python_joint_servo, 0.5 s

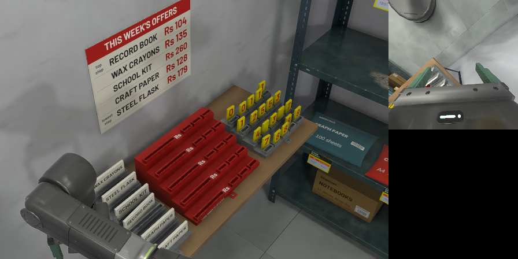R joints -58 54 23 0 102 49, 477 547 307, 0 0 -100, -16 99 0, 110. Torso joints 433. Base. Camera -79 377 1129, 74 -7 -67, -9 -100 0
arm.servo_j([-1.011, 0.950, 0.403, 0.001, 1.788, 0.850])
arm.gripper.move(0.110)
torso.move(0.433)
base.move(0.000, 0.000, 0.000)

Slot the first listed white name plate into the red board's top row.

base.move(0.063, -0.032, 0.097)
